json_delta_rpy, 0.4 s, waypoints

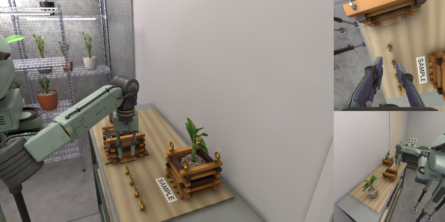R 560 -188 961, -3 2 -100, 97 -25 -3, 30. Base. Camera 396 -921 1454, 37 84 -41, 92 -39 2

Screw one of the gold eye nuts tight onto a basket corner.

{"arm": {"position": {"x": 4.4, "y": -40.1, "z": -54.6}, "rotation": {"roll": -0.9, "pitch": -1.8, "yaw": 14.9}}, "base": {"forward": -0.1, "left": 0.0, "turn_left": 0.0}}
